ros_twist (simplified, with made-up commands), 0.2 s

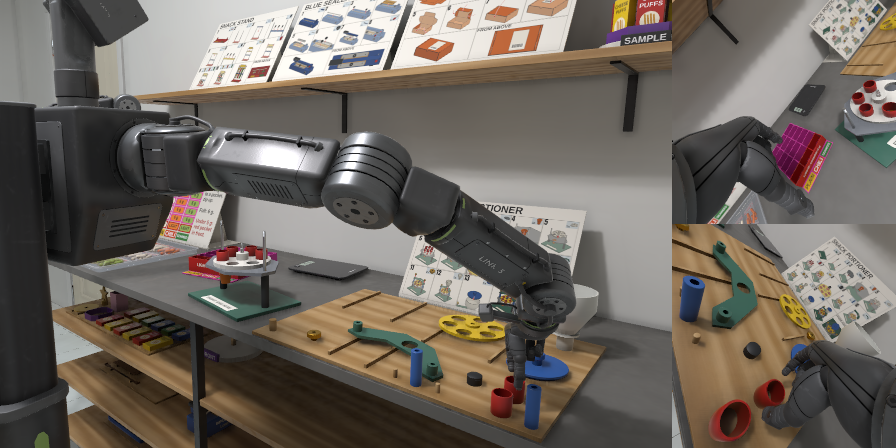R 345 -663 53, 0 0 -100, 93 36 0, 30, tips 13 10 104, 12 69 105, 6 36 62, -8 33 56, -18 33 50. L 503 321 331, 0 0 -100, -92 39 0, 54, tips 13 6 104, 12 -85 105, 5 -36 62, -8 -34 55, -18 -32 50. Base. Camera -448 -795 420, 85 50 -16, 51 -86 1

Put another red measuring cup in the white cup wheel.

right_twist: {linear: {x: -0.001, y: -0.001, z: -0.043}, angular: {x: 0.00, y: 0.00, z: 0.00}}
right_gripper: {position: 0.024}
right_thumb: {thumb_x: 0.000, thumb_y: 0.015, thumb_z: 0.000}
right_index: {index_x: 0.000, index_y: -0.022, index_z: 0.000}
right_middle: {middle_x: 0.000, middle_y: 0.000, middle_z: 0.000}
right_ring: {ring_x: 0.000, ring_y: 0.000, ring_z: 0.000}
right_little: {little_x: 0.000, little_y: 0.000, little_z: 0.000}
left_twist: {linear: {x: 0.000, y: 0.000, z: 0.000}, angular: {x: 0.00, y: 0.00, z: 0.00}}
left_gripper: {position: 0.054}
left_thumb: {thumb_x: 0.000, thumb_y: 0.000, thumb_z: 0.000}
left_index: {index_x: 0.000, index_y: 0.000, index_z: 0.000}
left_middle: {middle_x: 0.000, middle_y: 0.000, middle_z: 0.000}
left_ring: {ring_x: 0.000, ring_y: 0.000, ring_z: 0.000}
left_little: {little_x: 0.000, little_y: 0.000, little_z: 0.000}
cmd_vel: {linear: {x: 0.000, y: 0.000}, angular: {z: 0.00}}
